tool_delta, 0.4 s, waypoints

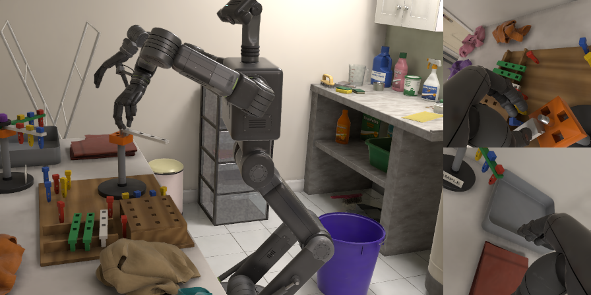R -422 416 2068, 0 100 0, -99 0 -12, 96, tips 15 -12 123, 21 106 124, 4 106 125, -13 107 122, -28 104 102. L -311 478 1711, 0 100 -5, 46 4 89, 20, tips 14 -28 124, 23 -62 125, 6 -64 125, -10 -43 56, -22 -42 51. Base. Camera 1542, 1 30 95, 100 -4 0

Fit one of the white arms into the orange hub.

R500500500500499500500t500500500 L500489514500501500510t501504500i500493500m500495500r500503508l501502507 B500501500
